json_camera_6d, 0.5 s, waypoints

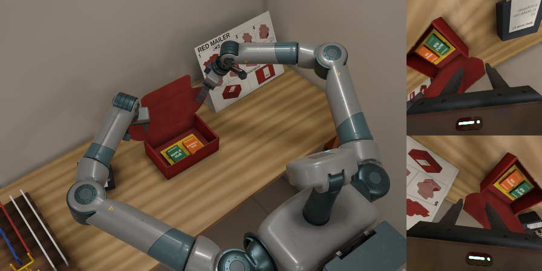R -1 -166 1728, -37 46 81, -42 69 -59, 68. L -253 -21 1610, -4 28 96, -99 12 -8, 68. Base. Camera 1413, 0 -64 -77
{"right": {"position": [-0.001, -0.166, 1.728], "rotation": [0.831, 0.554, 0.059, -0.420, 0.693, -0.586], "gripper": 0.068}, "left": {"position": [-0.253, -0.021, 1.610], "rotation": [0.136, 0.952, -0.273, -0.990, 0.119, -0.078], "gripper": 0.068}, "base": [0.000, 0.000, 0.000]}

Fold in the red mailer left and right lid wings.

{"right": {"position": [0.013, -0.125, 1.697], "rotation": [0.689, 0.718, 0.096, -0.591, 0.634, -0.498], "gripper": 0.068}, "left": {"position": [-0.207, 0.002, 1.594], "rotation": [0.273, 0.957, -0.098, -0.942, 0.246, -0.228], "gripper": 0.068}, "base": [0.000, 0.000, 0.000]}
